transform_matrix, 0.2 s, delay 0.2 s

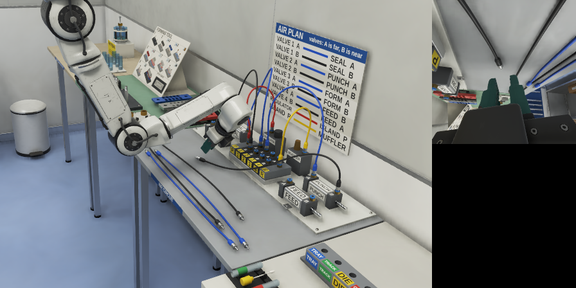R 781 -109 931, 16 59 -79, -99 5 -16, 20. Base. Camera -377 -982 1615, 73 53 -42, 61 -79 5
matrix: 0.052 -0.986 0.160 0.781 -0.803 0.054 0.594 -0.109 -0.594 -0.160 -0.789 0.931; gripper: 0.020
base: 0.000 0.000 0.000

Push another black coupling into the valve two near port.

matrix: -0.001 -0.996 0.085 0.800 -0.794 0.052 0.606 -0.098 -0.608 -0.067 -0.791 0.917
